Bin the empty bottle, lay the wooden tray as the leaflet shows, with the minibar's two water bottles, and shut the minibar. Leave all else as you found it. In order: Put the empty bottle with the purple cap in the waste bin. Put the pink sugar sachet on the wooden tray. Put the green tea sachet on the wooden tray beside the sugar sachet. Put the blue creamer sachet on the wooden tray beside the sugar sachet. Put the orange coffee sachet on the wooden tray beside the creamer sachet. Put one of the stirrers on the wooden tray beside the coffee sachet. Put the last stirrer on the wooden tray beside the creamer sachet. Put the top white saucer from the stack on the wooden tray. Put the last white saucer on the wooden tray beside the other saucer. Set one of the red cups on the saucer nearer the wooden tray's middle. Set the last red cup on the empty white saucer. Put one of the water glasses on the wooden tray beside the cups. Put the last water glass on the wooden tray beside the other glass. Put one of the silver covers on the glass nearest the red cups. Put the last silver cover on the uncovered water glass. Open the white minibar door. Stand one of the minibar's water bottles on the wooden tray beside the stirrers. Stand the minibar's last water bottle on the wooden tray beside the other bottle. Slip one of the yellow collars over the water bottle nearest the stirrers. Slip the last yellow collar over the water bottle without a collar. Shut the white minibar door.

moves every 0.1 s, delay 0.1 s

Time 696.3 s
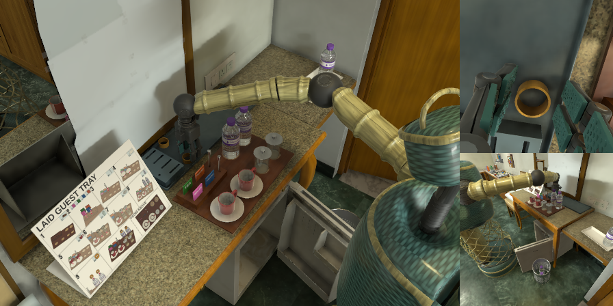C548 R464848566500600500575500434052e581763555

R500503500
hold
R500499500500500500487
hold
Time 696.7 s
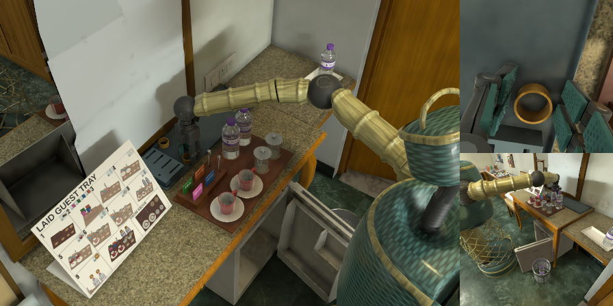C548 R464850566500600500575500434052e580765555

hold
hold
hold
hold
R500485500
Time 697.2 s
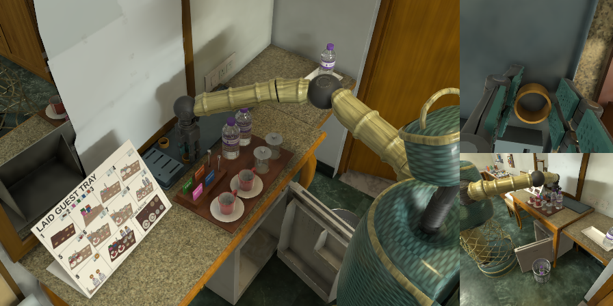C548 R464850566500600500575500434040e580765555

R500469500
R500455499
R501450499
R503448501500499500500
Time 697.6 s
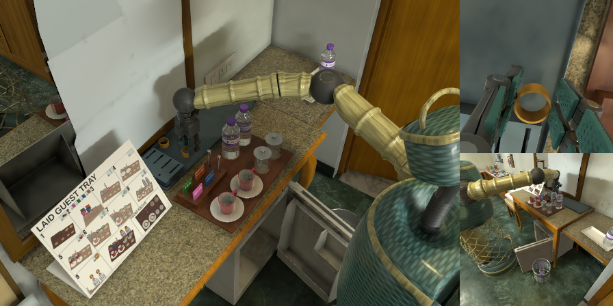C548 R464838566500600500575500434039e582758556

R509450503500498500500
R520454506500496500500
R530459509500494500500
R535462511500493500500
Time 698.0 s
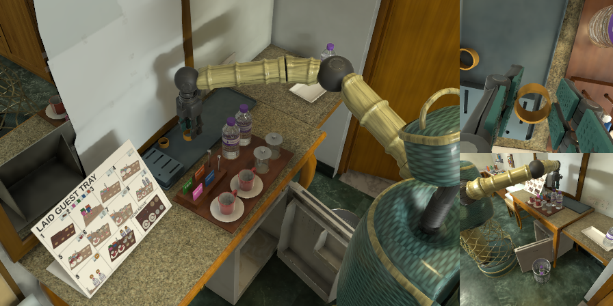C548 R469816567499600500578501437039e588746558

R537463511500492499500
R538466512499492499500
R540471512499491499500
R545482514500490499500e544496515
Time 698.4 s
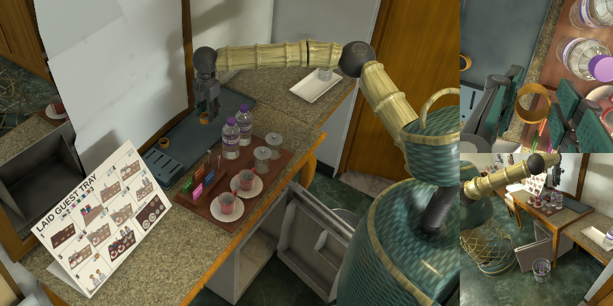C548 R485800572499600500584501446039e605737564

R546491514500491500500e545500515
R538497512499492500500
R527498508499494499500
R513500503
